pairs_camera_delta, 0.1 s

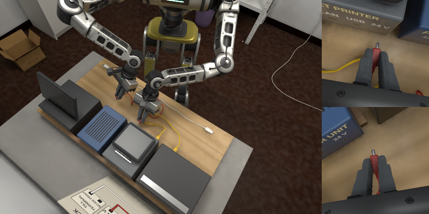R -196 -54 951, -44 68 59, -60 -71 37, 11. L -88 54 920, -32 77 55, -82 -52 25, 11. Base. Camera 889, 5 -49 -87

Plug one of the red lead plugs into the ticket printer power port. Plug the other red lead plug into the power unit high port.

R: position x=+0 y=+0 z=+0 rotation rx=+0.0 ry=+0.0 rz=+0.2 grip=-11 | L: position x=-5 y=+10 z=-5 rotation rx=+0.0 ry=+0.0 rz=+0.0 grip=-11 | base forward=+0 left=+0 turn_left=+0.0
